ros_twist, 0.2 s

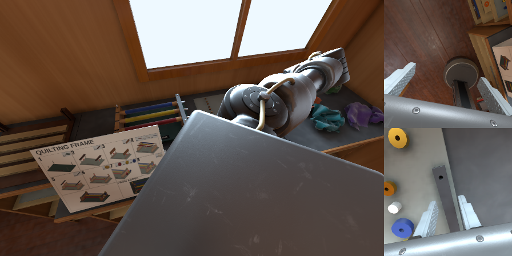R -103 -812 43, 0 0 -100, -77 -64 0, 37. L 539 332 417, 0 0 -100, 0 -100 0, 110. Base. Head -64 53. Camera 83 -67 700, 26 -55 -80, -90 -44 0

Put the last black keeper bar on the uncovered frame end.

right_twist: {linear: {x: -0.028, y: 0.037, z: -0.030}, angular: {x: 0.00, y: 0.00, z: 0.00}}
right_gripper: {position: 0.037}
left_twist: {linear: {x: 0.000, y: 0.000, z: 0.000}, angular: {x: 0.00, y: 0.00, z: 0.00}}
left_gripper: {position: 0.110}
cmd_vel: {linear: {x: 0.000, y: 0.000}, angular: {z: 0.00}}
head: {pan: 0.00, tilt: 0.00}
